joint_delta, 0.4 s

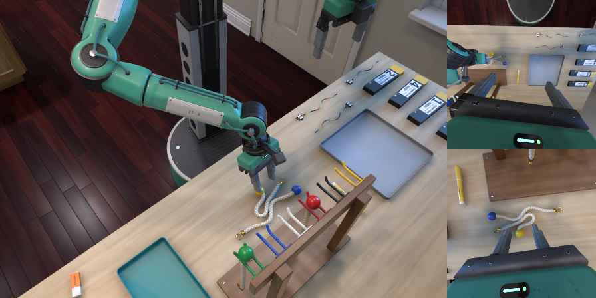R joints 62 42 -87 90 56 -61 -137, 653 -225 956, 30 7 -95, 22 -97 0, 46. L joints 99 17 -91 90 -81 92 -106, 583 -5 1275, 0 0 -100, 0 100 0, 110. Torso joints 846. Camera 1029 -574 1764, -52 31 -80, 51 86 -1

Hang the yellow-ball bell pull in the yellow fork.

R496437483400615418414500
